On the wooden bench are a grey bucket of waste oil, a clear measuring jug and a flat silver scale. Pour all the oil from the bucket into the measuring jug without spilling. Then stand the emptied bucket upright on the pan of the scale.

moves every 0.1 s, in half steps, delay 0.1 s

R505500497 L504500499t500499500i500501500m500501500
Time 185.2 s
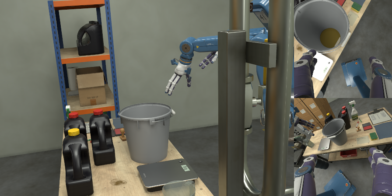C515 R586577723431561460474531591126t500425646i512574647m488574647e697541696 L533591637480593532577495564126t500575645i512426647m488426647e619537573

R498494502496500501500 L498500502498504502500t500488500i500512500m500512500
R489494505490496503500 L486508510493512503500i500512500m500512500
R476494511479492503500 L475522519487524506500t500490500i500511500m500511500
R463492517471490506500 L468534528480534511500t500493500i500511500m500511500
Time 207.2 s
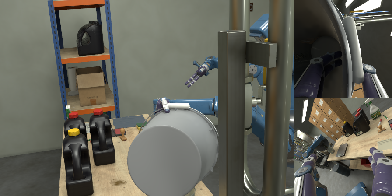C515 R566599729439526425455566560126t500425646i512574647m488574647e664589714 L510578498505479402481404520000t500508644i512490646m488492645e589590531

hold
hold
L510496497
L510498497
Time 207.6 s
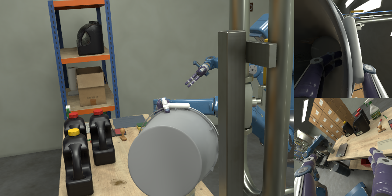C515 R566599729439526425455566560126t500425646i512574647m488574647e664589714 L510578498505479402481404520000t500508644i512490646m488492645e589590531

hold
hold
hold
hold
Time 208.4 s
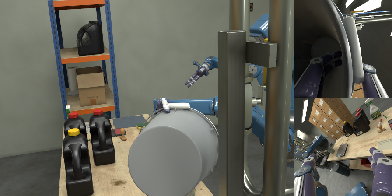C515 R566599729439526425455566560126t500425646i512574647m488574647e664589714 L510578498505479402481404520000t500508644i512490646m488492645e589590531

hold
hold
hold
hold
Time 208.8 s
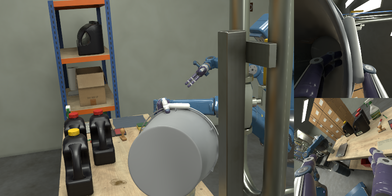C515 R566599729439526425455566560126t500425646i512574647m488574647e664589714 L510578498505479402481404520000t500508644i512490646m488492645e589590531

hold
hold
hold
Lt500472482m500519491
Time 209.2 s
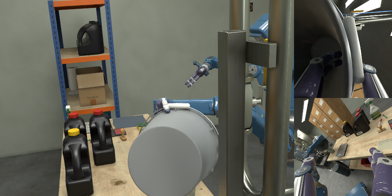C515 R566599729439526425455566560126t500425646i512574647m488574647e664589714 L510578498505479402481404520000t500508644i512490646m488492645e589590531

hold
hold
hold
hold
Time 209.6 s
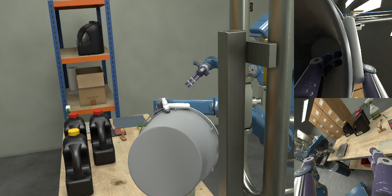C515 R566599729439526425455566560126t500425646i512574647m488574647e664589714 L510578498505479402481404520000t500508644i512490646m488492645e589590531

hold
hold
hold
hold
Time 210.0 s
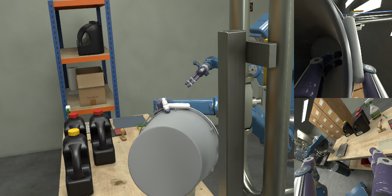C515 R566599729439526425455566560126t500425646i512574647m488574647e664589714 L510578498505479402481404520000t500508644i512490646m488492645e589590531

hold
hold
hold
hold
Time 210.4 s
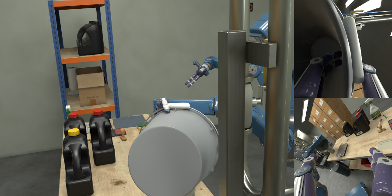C515 R566599729439526425455566560126t500425646i512574647m488574647e664589714 L510578498505479402481404520000t500508644i512490646m488492645e589590531

hold
hold
hold
hold
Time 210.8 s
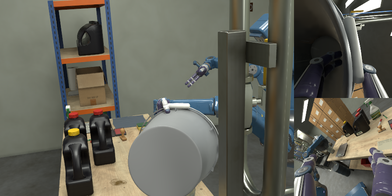C515 R566599729439526425455566560126t500425646i512574647m488574647e664589714 L510578498505479402481404520000t500508644i512490646m488492645e589590531

hold
hold
hold
hold
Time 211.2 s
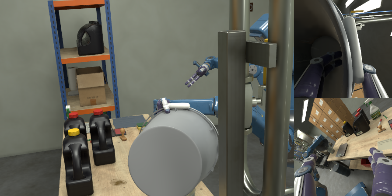C515 R566599729439526425455566560126t500425646i512574647m488574647e664589714 L510578498505479402481404520000t500508644i512490646m488492645e589590531

hold
hold
hold
hold
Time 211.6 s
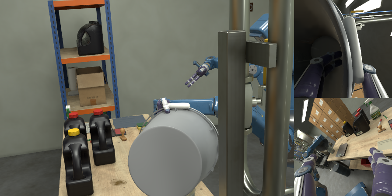C515 R566599729439526425455566560126t500425646i512574647m488574647e664589714 L510578498505479402481404520000t500508644i512490646m488492645e589590531

hold
hold
hold
hold
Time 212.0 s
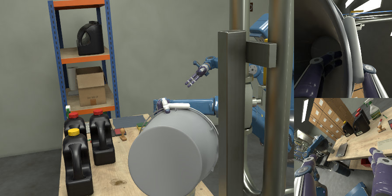C515 R566599729439526425455566560126t500425646i512574647m488574647e664589714 L510578498505479402481404520000t500508644i512490646m488492645e589590531

hold
hold
hold
hold
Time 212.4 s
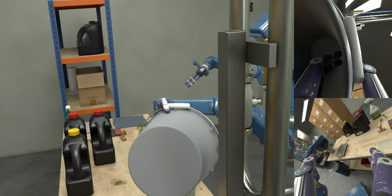C515 R566599729439526425455566560126t500425646i512574647m488574647e664589714 L510578498505479402481404520000t500508644i512490646m488492645e589590531

hold
hold
hold
hold
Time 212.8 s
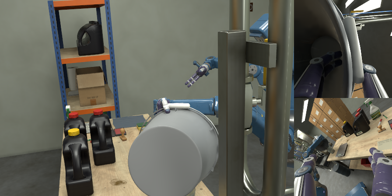C515 R566599729439526425455566560126t500425646i512574647m488574647e664589714 L510578498505479402481404520000t500508644i512490646m488492645e589590531

hold
hold
hold
hold
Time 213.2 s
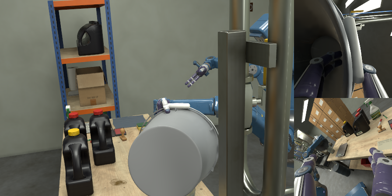C515 R566599729439526425455566560126t500425646i512574647m488574647e664589714 L510578498505479402481404520000t500508644i512490646m488492645e589590531

hold
hold
hold
hold
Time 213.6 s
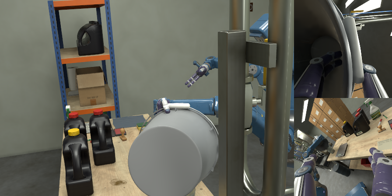C515 R566599729439526425455566560126t500425646i512574647m488574647e664589714 L510578498505479402481404520000t500508644i512490646m488492645e589590531

hold
hold
hold
hold
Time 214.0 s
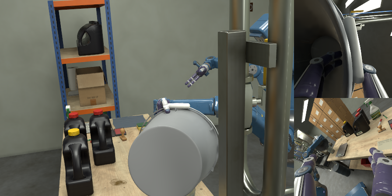C515 R566599729439526425455566560126t500425646i512574647m488574647e664589714 L510578498505479402481404520000t500508644i512490646m488492645e589590531

Lm500518492
hold
hold
hold
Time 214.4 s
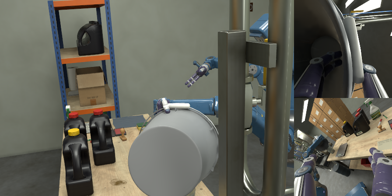C515 R566599729439526425455566560126t500425646i512574647m488574647e664589714 L510578498505479402481404520000t500508644i512490646m488492645e589590531

hold
hold
L508496485502498500500
L504496470508496499500
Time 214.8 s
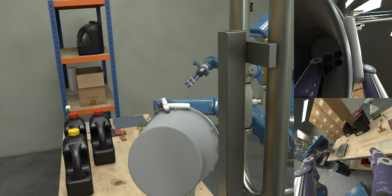C515 R566599729439526425455566560126t500425646i512574647m488574647e664589714 L510578498505479402481404520000t500508644i512490646m488492645e589590531

L503498454515494496500
L500500443519494495500
L498504433523498493500
L495508426527502494500
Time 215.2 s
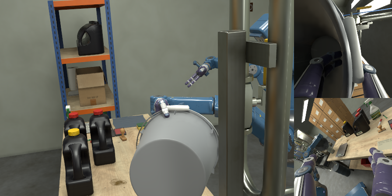C515 R566599729439526425455566560126t500425646i512574647m488574647e664589714 L509579489509492401478403506000t500508644i512490646m488491645e588591532

L492508430529510494500
L488506442527516494500
L488502458521518493500
L490502474515516494500
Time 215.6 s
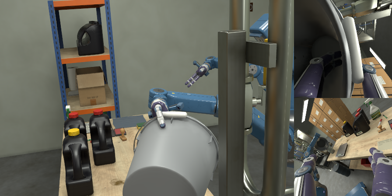C515 R566599729439526425455566560126t500425646i512574647m488574647e664589714 L504582475502512401473404488000t500508644i512490646m488492645e586593532

L494502487511514495500
L499502492508512497500
L505500495
hold
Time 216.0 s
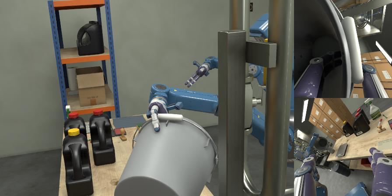C515 R566599729439526425455566560126t500425646i512574647m488574647e664589714 L501583473493521402469407482000t500508644i512490646m488492645e586593532

hold
hold
hold
hold
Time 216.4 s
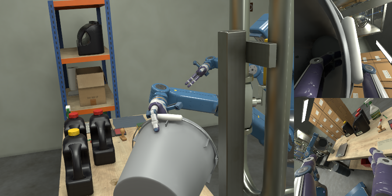C515 R566599729439526425455566560126t500425646i512574647m488574647e664589714 L500583472493521402469406482000t500508644i512490646m488492645e586593532

L514498500
R509492495e459536516 L514490500e466502538
R508478497e459522516 L514476500e466488538
R510462497e459508516 L514460500500500500500e466474538
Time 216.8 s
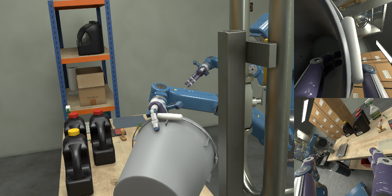C515 R566598729439526425455566560126t500425646i512574647m488574647e664589714 L500581473493521402469407482000t500508644i512490646m488492645e586592532

R511452495e457504516 L514452498e466468542
R511446495e455504516 L514446498e463468545
R509448495e455506516 L514448500e463468543
R509456495e455506516 L514454500e466470540
